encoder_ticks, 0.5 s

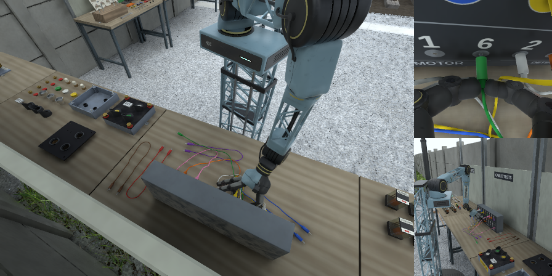R joints -56 73 3 111 56 -46 76, 503 438 52, 67 0 -74, 19 -97 17, 1, tips 0 -14 158, 30 119 162, 0 11 160, -30 123 159. Torso joints 821. Camera 781 546 855, -43 -46 -78, -70 71 -3
1410,2873,2087,3307,2686,1520,2916,1,0,-14,158,30,119,162,0,11,160,-30,123,159,821

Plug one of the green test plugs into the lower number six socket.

1415,2877,2084,3295,2687,1527,2908,0,0,3,147,30,107,170,0,-16,141,-30,109,169,821
